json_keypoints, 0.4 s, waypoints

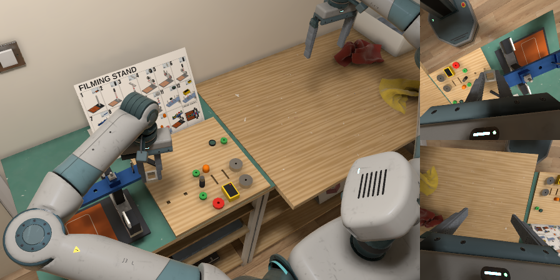R 683 -399 348, 0 0 -100, 0 100 0, 128. L 520 291 241, 0 -1 -100, 22 98 -1, 31. Camera -92 431 1123, 57 -30 -76, -44 -90 2
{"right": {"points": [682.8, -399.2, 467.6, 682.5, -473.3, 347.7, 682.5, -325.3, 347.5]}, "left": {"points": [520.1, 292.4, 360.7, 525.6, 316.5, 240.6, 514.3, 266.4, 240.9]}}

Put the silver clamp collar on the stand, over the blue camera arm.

{"right": {"points": [682.7, -399.0, 467.7, 682.5, -473.3, 347.9, 682.3, -325.3, 347.5]}, "left": {"points": [555.0, 365.6, 408.3, 554.7, 386.4, 288.3, 555.1, 345.0, 288.3]}}
